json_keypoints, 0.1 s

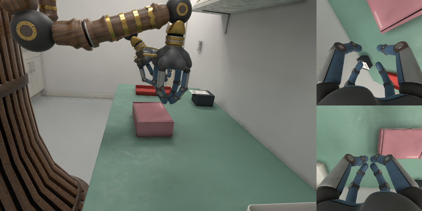R 616 -221 1053, -1 0 -100, 65 76 0, 16, tips 0 -18 179, 18 0 179, 0 18 179, -18 0 179. L 644 114 1042, 62 -16 -77, -77 -34 -55, 68, tips 0 44 179, 43 0 179, 0 -44 179, -44 0 179. Base. Camera 483 -849 1266, 15 92 -36, 99 -12 9
{"right": {"points": [616.4, -220.5, 1173.3, 604.0, -234.3, 1053.3, 627.5, -206.8, 1053.2], "thumb": [0.0, -17.8, 179.2], "index": [17.5, 0.1, 178.8], "middle": [-0.1, 18.0, 178.7], "ring": [-17.8, -0.2, 179.0]}, "left": {"points": [569.3, 133.1, 1133.9, 610.2, 98.7, 1017.7, 677.7, 128.3, 1066.2], "thumb": [0.0, 44.1, 178.7], "index": [43.5, 0.0, 179.0], "middle": [-0.1, -43.7, 179.1], "ring": [-43.8, 0.0, 179.0]}, "base": [0.0, 0.0, 0.000]}

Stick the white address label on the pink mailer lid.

{"right": {"points": [616.4, -220.7, 1173.0, 603.9, -234.4, 1053.1, 627.4, -207.0, 1052.9], "thumb": [0.0, -18.1, 179.3], "index": [17.4, 0.1, 179.3], "middle": [-0.1, 17.7, 178.9], "ring": [-17.4, -0.2, 179.1]}, "left": {"points": [593.7, 170.4, 1129.6, 646.3, 134.8, 1018.6, 706.5, 174.8, 1069.4], "thumb": [0.0, 44.2, 178.7], "index": [44.0, 0.0, 179.0], "middle": [0.0, -43.4, 179.2], "ring": [-44.1, 0.1, 179.2]}, "base": [0.1, 0.0, 0.000]}
